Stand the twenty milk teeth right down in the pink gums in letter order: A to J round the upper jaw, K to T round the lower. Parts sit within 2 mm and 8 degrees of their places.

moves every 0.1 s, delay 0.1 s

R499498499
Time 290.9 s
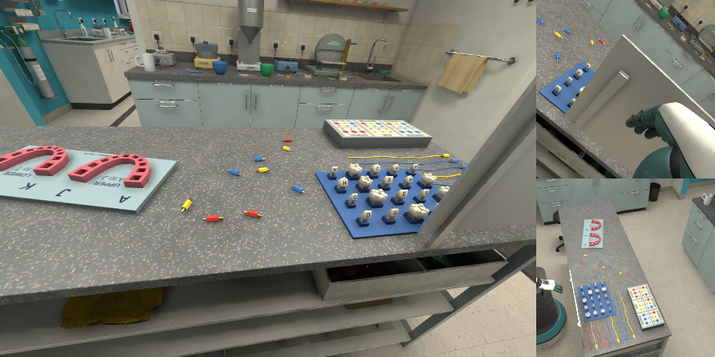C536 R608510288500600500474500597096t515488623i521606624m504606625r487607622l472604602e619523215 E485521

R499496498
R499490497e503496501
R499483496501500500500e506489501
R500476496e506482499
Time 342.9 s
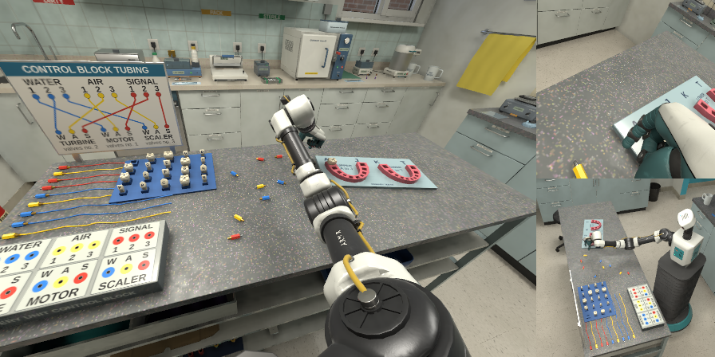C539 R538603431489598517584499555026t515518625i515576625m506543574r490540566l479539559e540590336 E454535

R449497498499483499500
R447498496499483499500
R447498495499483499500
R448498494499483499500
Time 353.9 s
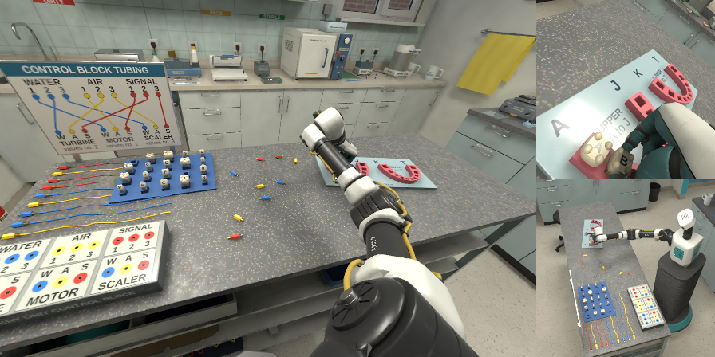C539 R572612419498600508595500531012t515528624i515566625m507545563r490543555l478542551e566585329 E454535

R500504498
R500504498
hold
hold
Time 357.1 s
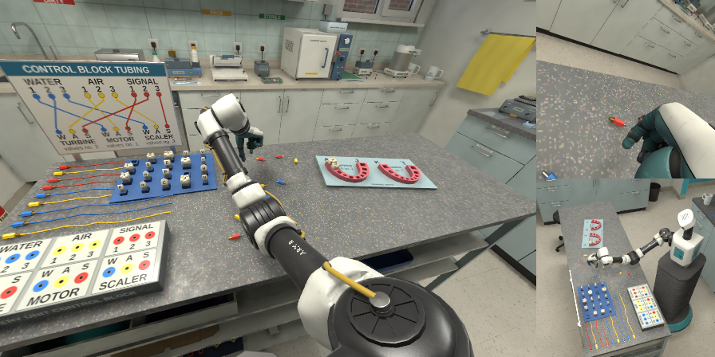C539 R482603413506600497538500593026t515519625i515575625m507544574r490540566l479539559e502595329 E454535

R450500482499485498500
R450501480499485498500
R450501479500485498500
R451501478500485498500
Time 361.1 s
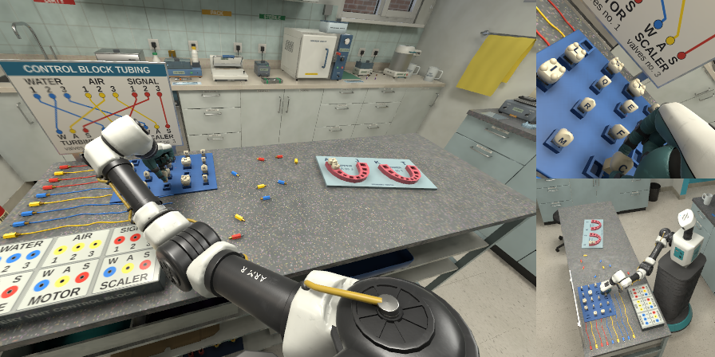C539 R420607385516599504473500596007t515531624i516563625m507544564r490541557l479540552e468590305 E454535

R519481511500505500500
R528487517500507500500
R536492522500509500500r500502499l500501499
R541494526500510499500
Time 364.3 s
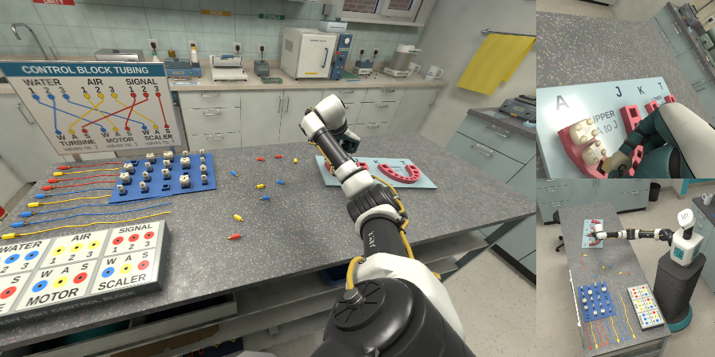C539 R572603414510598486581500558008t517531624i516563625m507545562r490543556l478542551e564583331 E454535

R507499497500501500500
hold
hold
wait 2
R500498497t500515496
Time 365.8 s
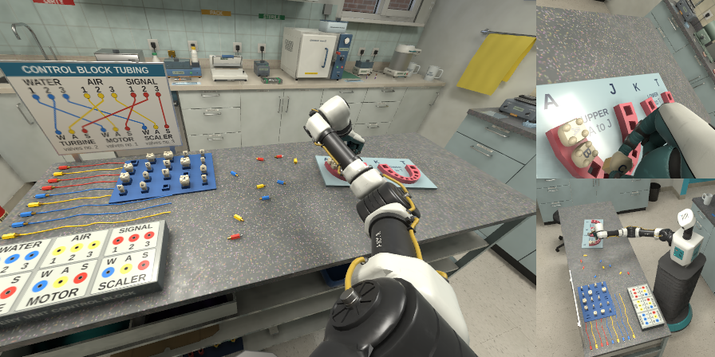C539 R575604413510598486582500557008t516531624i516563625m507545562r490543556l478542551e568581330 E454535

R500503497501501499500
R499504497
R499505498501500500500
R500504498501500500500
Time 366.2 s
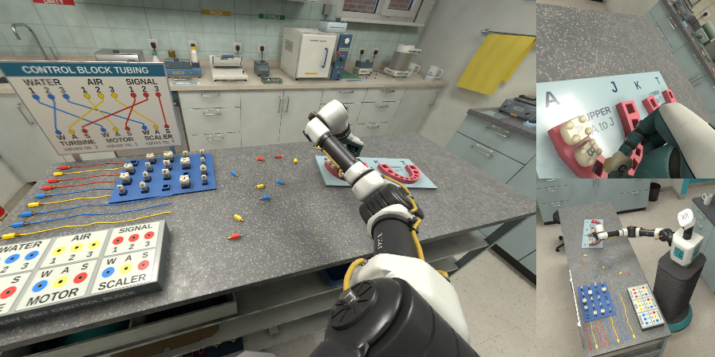C539 R575606413511599487583499556008t516531624i516563625m507545562r490543556l478542551e570581329 E454535

R501503497
R500503498
R500503498
R500504498
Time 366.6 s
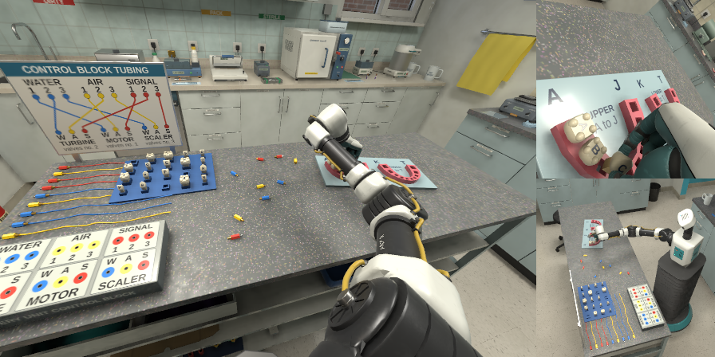C539 R575609413511599487583498556008t516531624i516563625m507545562r490543556l478542551e571581328 E454535

R500503498
R500504498
R500504497
R500504497
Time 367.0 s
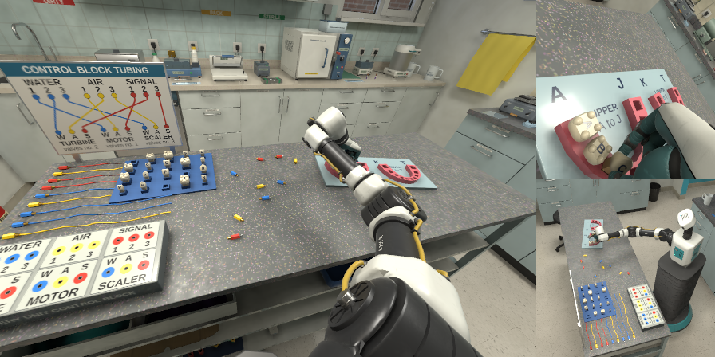C539 R575611413511599487583498556008t516531624i516563625m507545562r490543556l478542551e571582328 E454535

R500503498
R500504498
R500504498
R500503498t502515495
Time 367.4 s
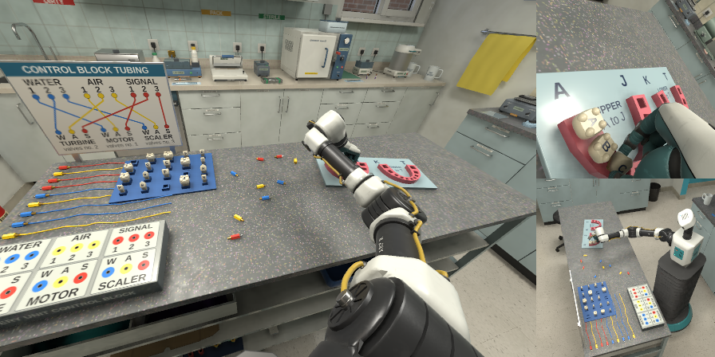C539 R575614413511599487583498556008t516531624i516563625m507545562r490543556l478542551e571583327 E454535

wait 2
R500499498t501508498i501491498
R500498498t500501500i500499500
R500496498t500498500i500502500
R500492498t500496500i500504500
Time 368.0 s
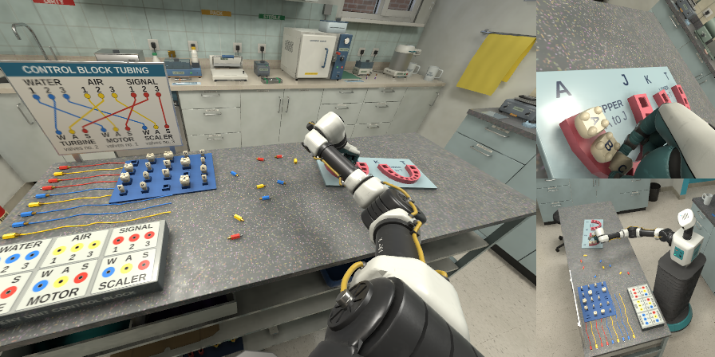C539 R575614413511599487583498556009t516530625i516564626m507545562r490543556l478542551e571583327 E454535

R499485498t500491500i500508500m500499502r500499502l500499501
R496479498501498500500i500508500m500499506r500498504l500498504
R489479499501496500500i499505500m499500507r500497505l501497504
R481483499501493500500t499498500m499500506r500498506l501499505
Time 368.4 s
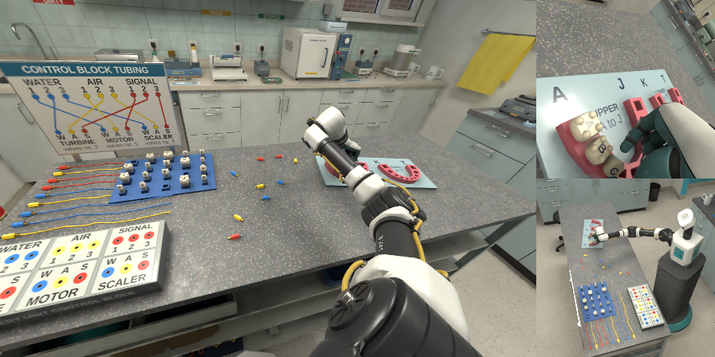C539 R574609413511599488582498557020t516523625i516571626m507544565r490542558l478541552e571581328 E454535

R468486502501489501500m500500506r500500504
R458486503501485502500m500500502r500501504l500500502
R451490504502483502500t500501500m500500502r500500502l500500502
R448493505502481502500m500500502r500500502
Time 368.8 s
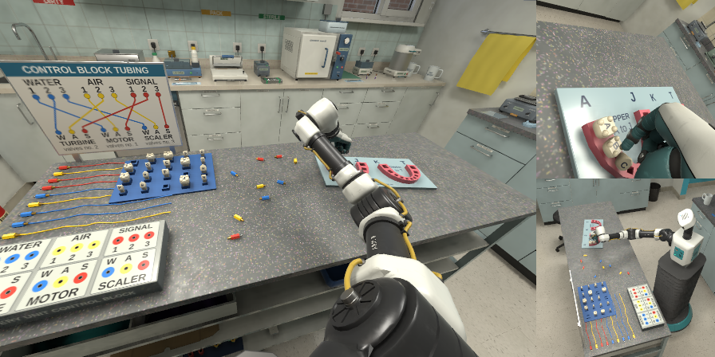C539 R558603415511599492570498572023t515521625i515573626m506544572r490541564l478539557e562587331 E454535

R447496505501481503500m500500502l501500502
R447496505501481503500m500500502r500500501
R448498505501481503500
R448498505501481503500l500500501
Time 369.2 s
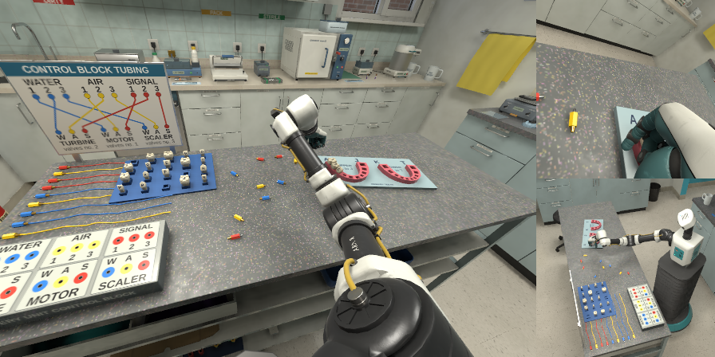C539 R538602417509599496550499587022t515521625i515573626m506544574r490541565l479539559e550593332 E454535

R448499505501481503500
R448500505501481503500
R449501505501481503500
R449501505500481503500
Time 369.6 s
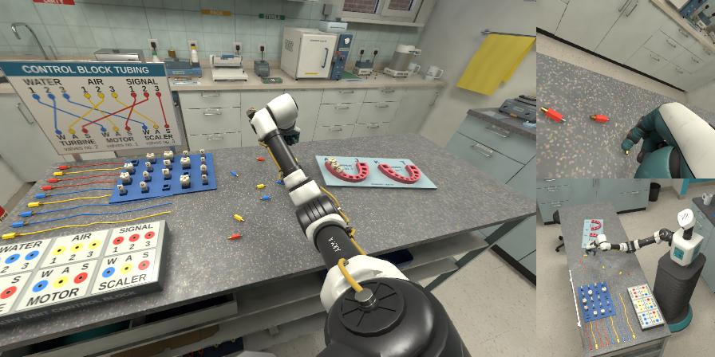C539 R515602420506600499523500597021t515521625i515573626m506544574r490541566l479539560e533596334 E454535

R451501505500482503500
R457501504500484503500
R466501503500487503500
R474500502501491502500
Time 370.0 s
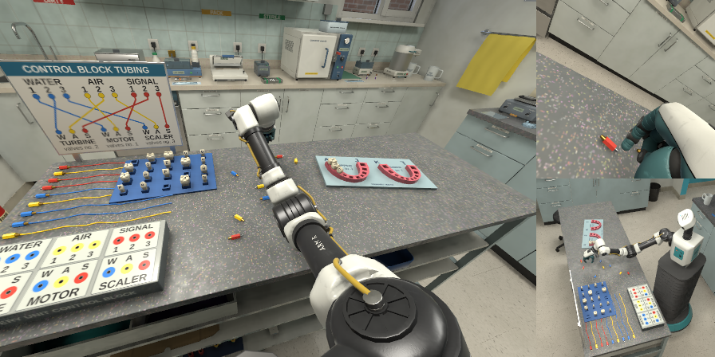C539 R493603423502600499494501600021t515521625i515573626m506544574r490541566l479539560e518594334 E454535

R483499501501494501500
R490499500500496501500
hold
hold
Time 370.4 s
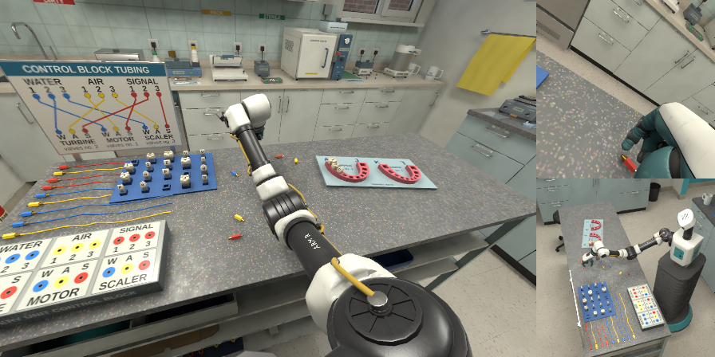C539 R486604424500600500485500599021t515521625i515573626m506544574r490541566l479539560e514593334 E454535

hold
R500498498
B501501501
B507505508
B517512521
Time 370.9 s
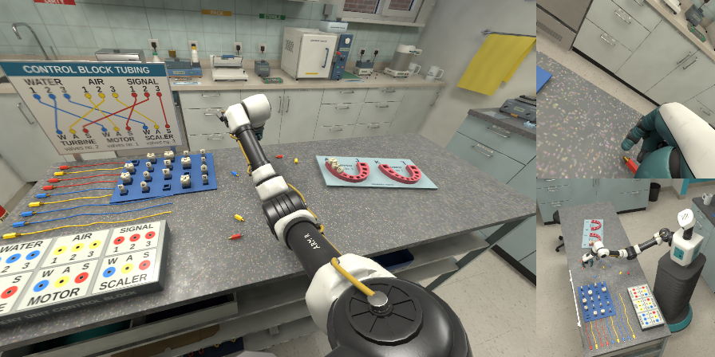C539 R485604424500600500485500599021t515521625i515573626m506544574r490541566l479539560e514593334 E454535

B526519533
B529522538
B527520535
B519514525
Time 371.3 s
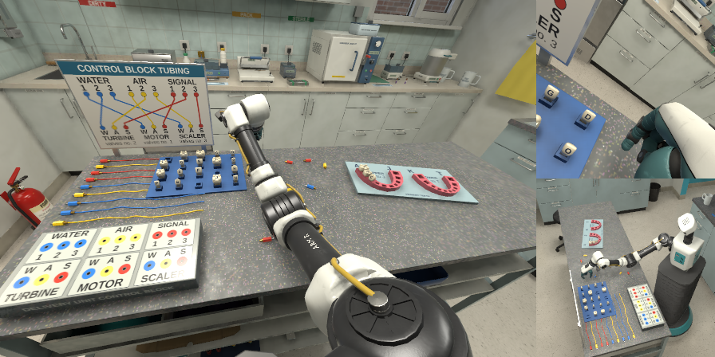C539 R485604424500600500485501599021t515521625i515573626m506544574r490541566l479539560e518593333 E454535

B508506511
hold
hold
hold
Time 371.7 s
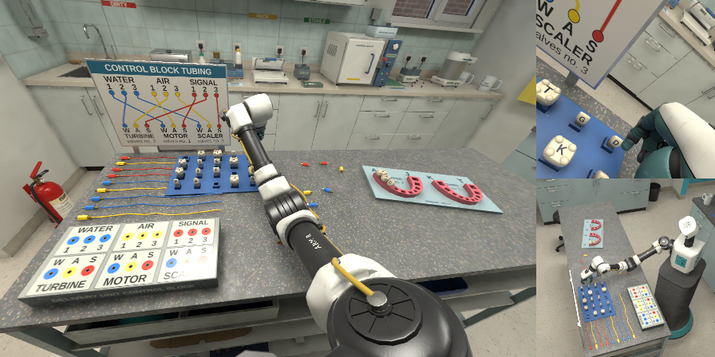C539 R487604424500600500485500599021t515521625i515573626m506544574r490541566l479539560e516593334 E454535

hold
hold
hold
hold
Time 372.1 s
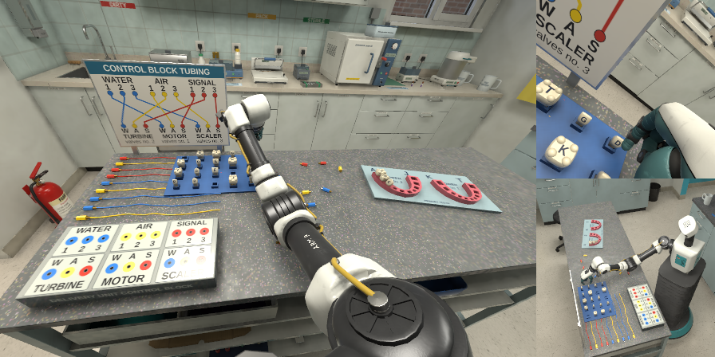C539 R485604424500600499485501599021t515521625i515573626m506544574r490541566l479539560e514593334 E454535

hold
hold
R499496503
R498494508
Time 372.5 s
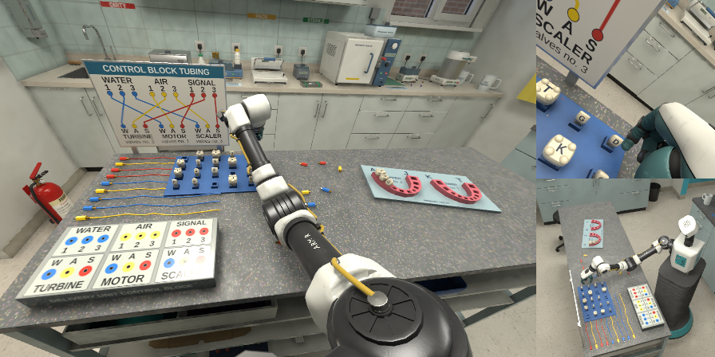C539 R486604424500600500485500599021t515521625i515573626m506544574r490541566l479539560e514593334 E454535

R498494513
R498497515
R497501516
R498504515
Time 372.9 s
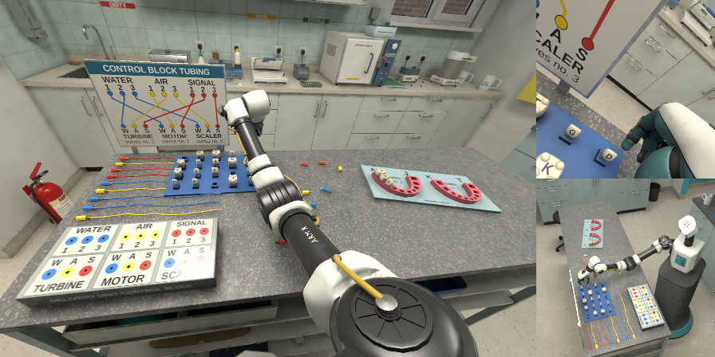C539 R485603431500600499485501599021t515521625i515573626m506544574r490541566l479539560e511587336 E454535

R498505512
R499505508
R500503503
R500501500
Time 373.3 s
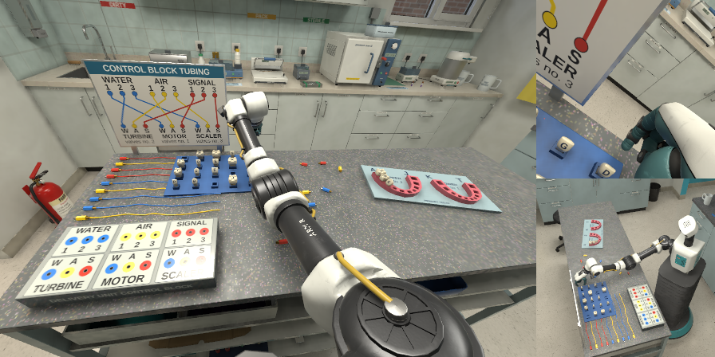C539 R484606436500600499485501599021t515521625i515573626m506544574r490541566l479539560e507580337 E454535

R500499499
hold
hold
R500501498t500506500i500494500
R501506498
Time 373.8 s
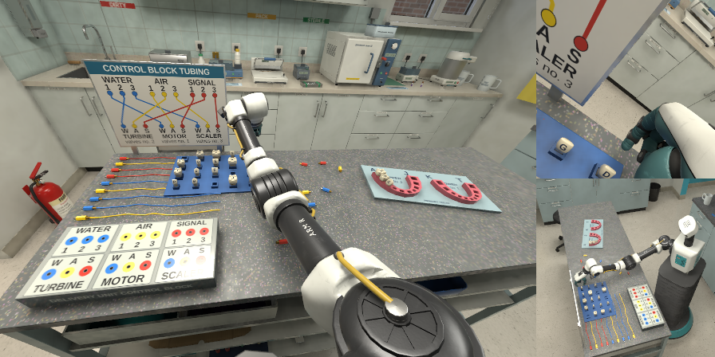C539 R484607437500600500485500599021t515522625i515573626m506544574r490541566l479539560e507580338 E454535

R501514498i500494500
R501518498t500505500i500494500
R500515498t500505500i500494500
R500508498i500494500
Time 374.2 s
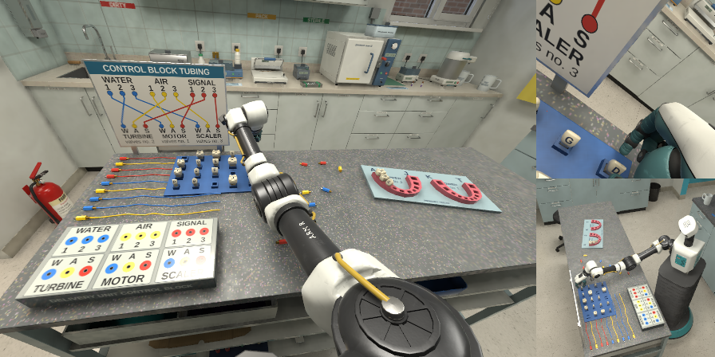C539 R484614437500600499485501599011t515529625i515565626m506544574r490541566l479539560e507582337 E454535

R500503498t500505500i501493500
Rt500505500i501494500
Rt500503500i501493500
Rt500504498i500495498
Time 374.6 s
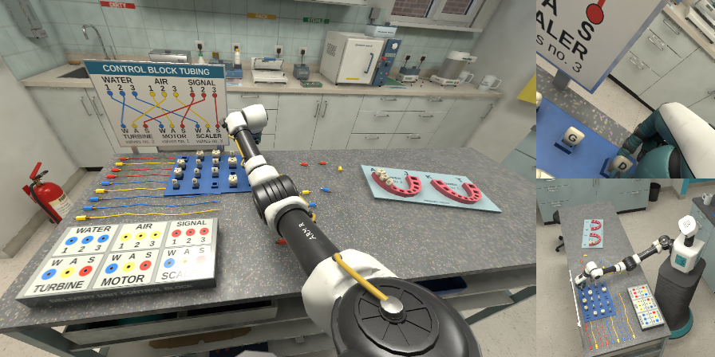C539 R484616437500600500485500599004t515532625i516559626m506544574r490541566l479539560e507583336 E454535

Rt501510496i502489495m500500497r500500498l500500498
Rt502517494i503485493r500500497l501500497
R500496497m500500497
R500491497m500500497r500500497l501501497
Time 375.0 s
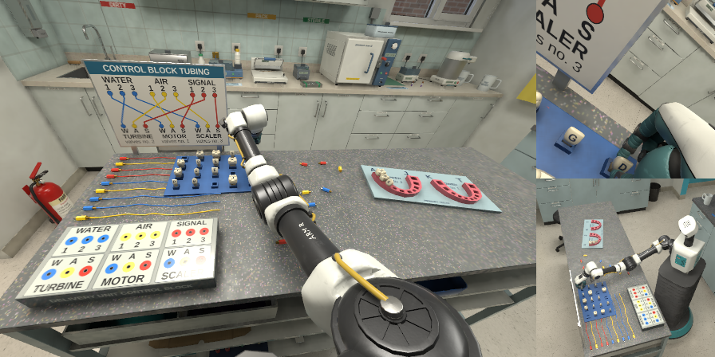C539 R484616437500600500485500599003t515533624i517557625m506544572r490541564l479539557e507583336 E454535

R501484498m500500497r500500497
R502475498m500500497l500500498
R504470498500501500500m500500497r500500497l500500498
R509472498500502500500
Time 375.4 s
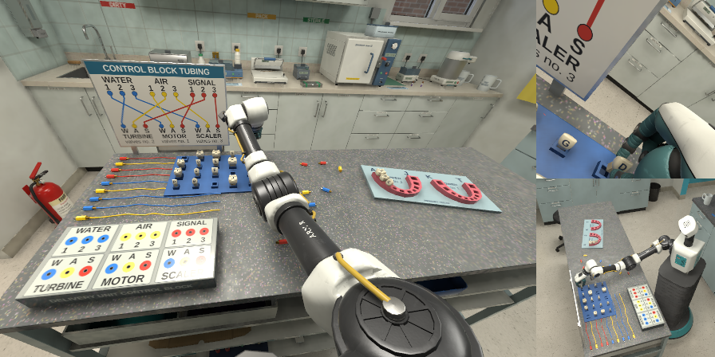C539 R485607437500600500486500599002t515533624i517557625m506544568r490540560l479540554e507580337 E454535

R517477497500503500500m500500497r500501497l500501498
R527482497500505500500
R537486497500507500500m500500497r500501498l500501498
R545491496500508500500
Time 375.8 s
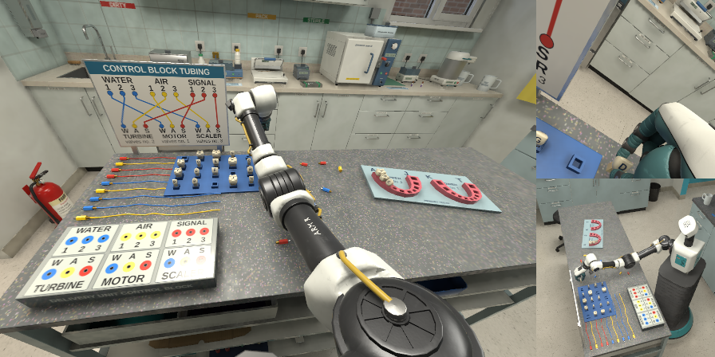C539 R494600437500600500492500600002t515533624i517557625m506544565r490541558l478541553e511580339 E454535

R549494496500509500500
R550496496500509500500t503516495m500501499r499501499l500501499
R550496496500509500500
R549497496500509500500
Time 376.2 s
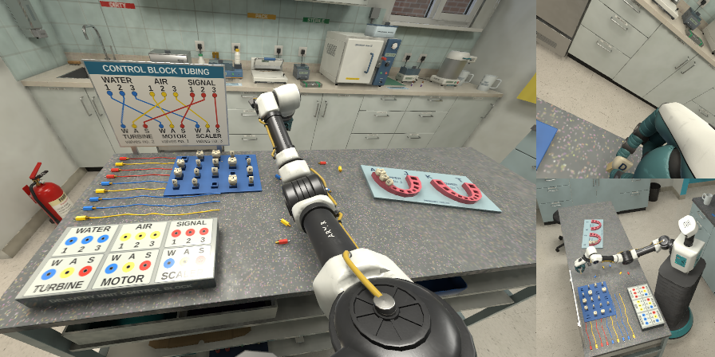C539 R515598436500600500505500600003t515533624i517557625m506545563r490542556l478542551e525584339 E454535

R550497496500509500500
R550499496500509500500
R551500496500510500500
R551500497500510500500
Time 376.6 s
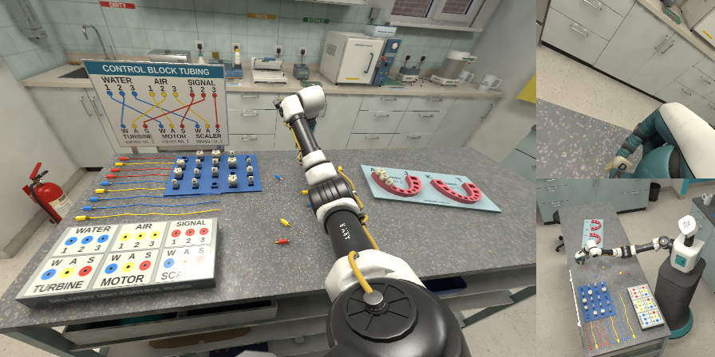C539 R536599435500600500519500598003t516533624i517557625m506545563r490542556l478542551e541584338 E454535

R550501496500509500500
R546502496500508500500
R540501496500508499500
R532501496500506499500
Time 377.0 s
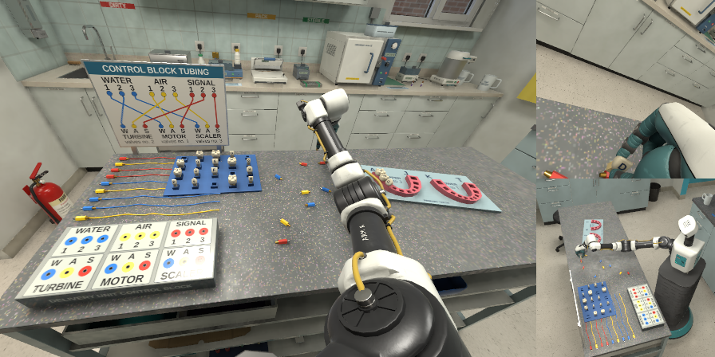C539 R557600434500600500532500595003t516533624i517557625m506545563r490542556l478542551e556581336 E454535

R524501497500504500500
R516500497500503500500
R510498497501502500500
hold
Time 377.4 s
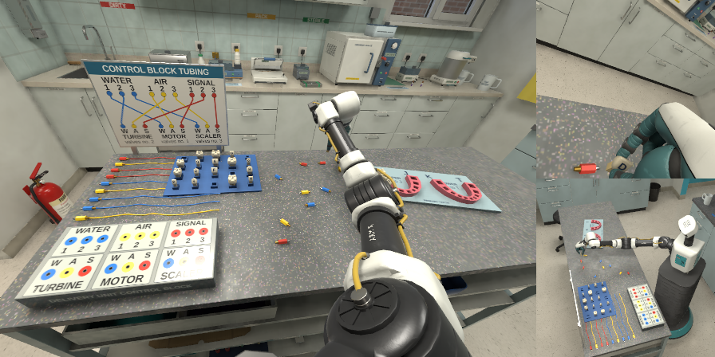C539 R566601434500600499538501593003t516533624i517557625m506545563r490542556l478542551e561579334 E454535

R501498498
hold
hold
R500498497 B500500499
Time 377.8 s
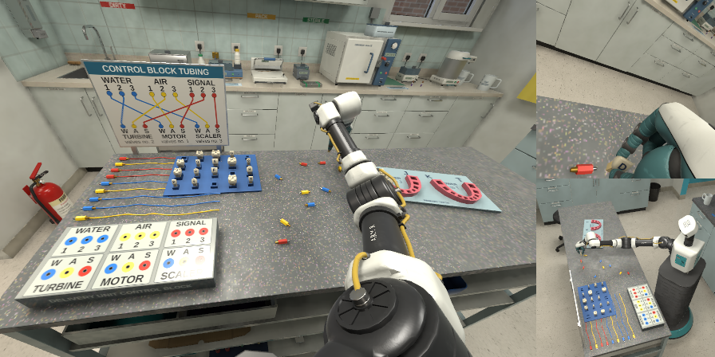C539 R567601434500600500538500593003t516533624i517557625m506545563r490542556l478542551e563578334 E454535

B502503491
B505508477
B509513461
B512517448
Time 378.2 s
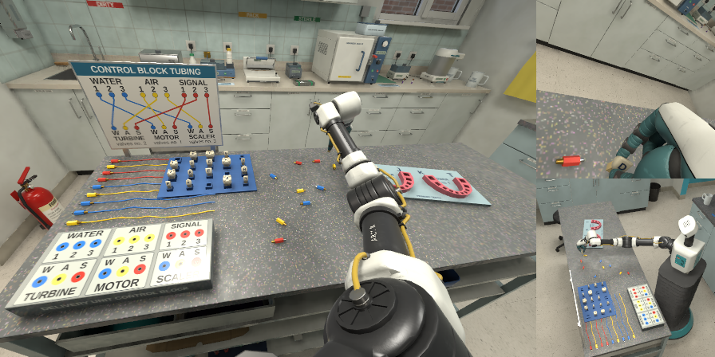C539 R567601434500600500538500593003t516533624i517557625m506545563r490542556l478542551e561578334 E454535

B515520438
B516521433
Rt503517494r500501500 B516522432
B514520437
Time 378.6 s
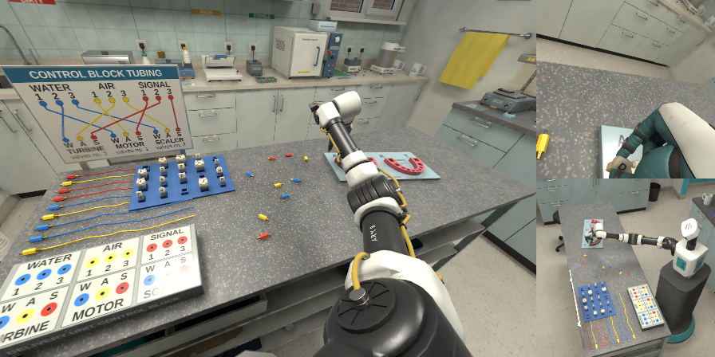C539 R567601434500600500538500593003t516533624i517557625m506545563r490542556l478542551e562578336 E454535

B513517445
B510513459
B506509473
hold
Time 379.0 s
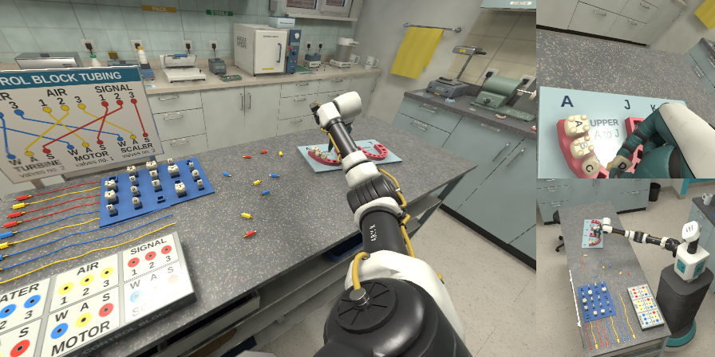C539 R568601434500600500538500593003t516534624i517558625m506545563r490543556l478542551e563578335 E454535

hold
hold
hold
hold
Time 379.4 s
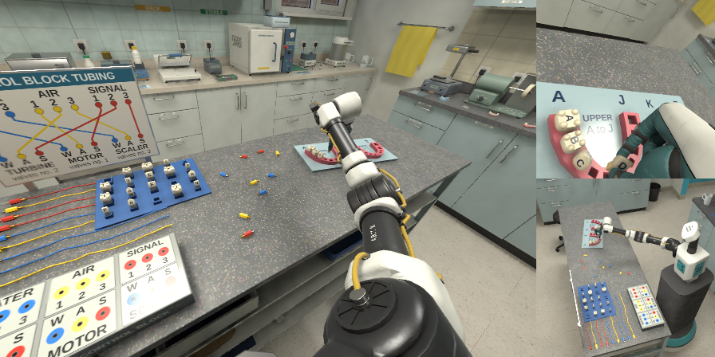C539 R567601434500600500538500593003t516534624i517558625m506545563r490543556l478542551e562578333 E454535

R496502497
R495507497501499500500
R497511498
R500510498
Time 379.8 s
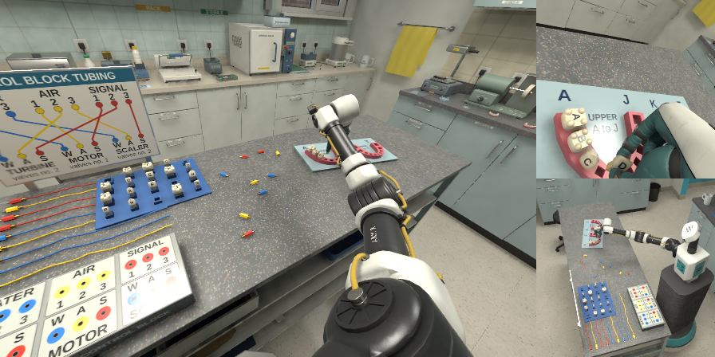C539 R566604434500600501537499593003t516534624i517558625m506545563r490543556l478542551e564579333 E454535

R500507498
R500504498
hold
R500499497
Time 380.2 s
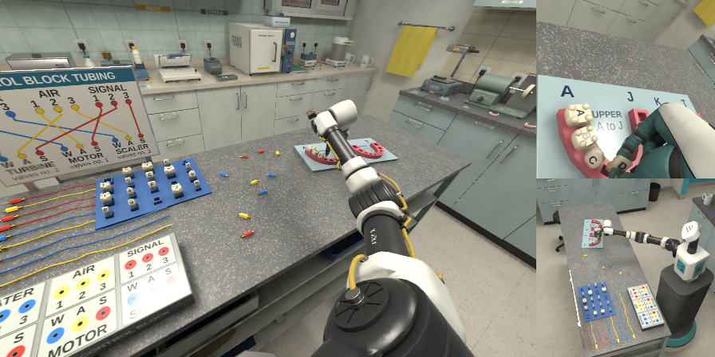C539 R566608434500600501537499593003t516534624i517558625m506545563r490543556l478542551e564581332 E454535

hold
hold
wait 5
R501499497
R501501497
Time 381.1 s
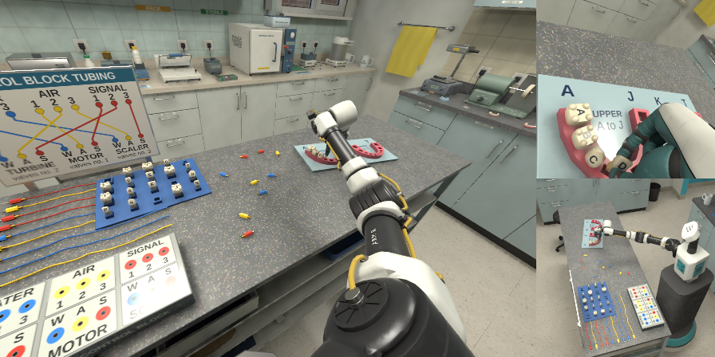C539 R566608434500600501537499593003t516534624i517558625m506545563r490543556l478542551e564581332 E454535

R501503497501500499500
R501504498
R500503498
R500503498
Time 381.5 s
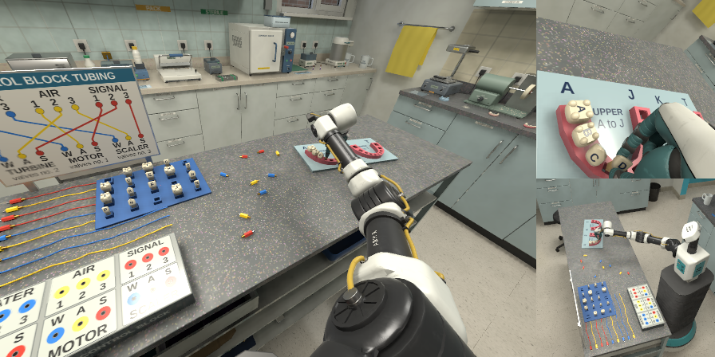C539 R566610434501600501537498593003t516534624i517558625m506545563r490543556l478542551e566581331 E454535

R500504497
R500504497
R500503498
R500504497
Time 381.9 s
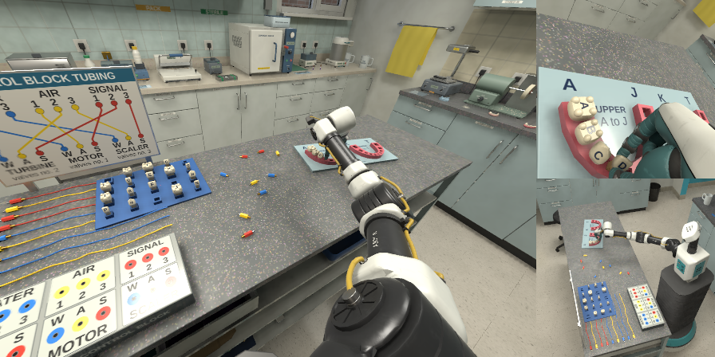C539 R566612434501600501537498593002t517534624i517558625m506545563r490543556l478542551e566582331 E454535

R500504497
R500503497
R500502498
hold
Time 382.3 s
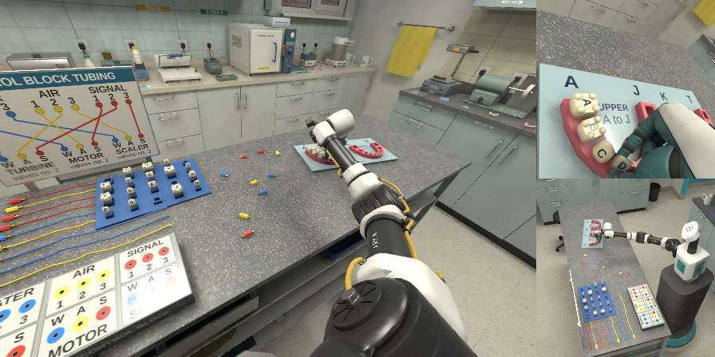C539 R566614434501600502537498593002t517534624i517558625m506545563r490543556l478542551e566583330 E454535

R500498498500500500500
hold
hold
R500498497
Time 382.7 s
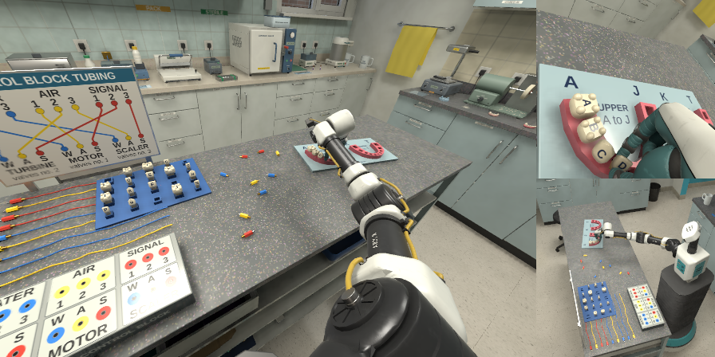C539 R566614434501600502537498593003t517534624i517558625m506545563r490543556l478542551e566583330 E454535

hold
hold
Rt502512496i501488496
R500497497t500505499i500495499
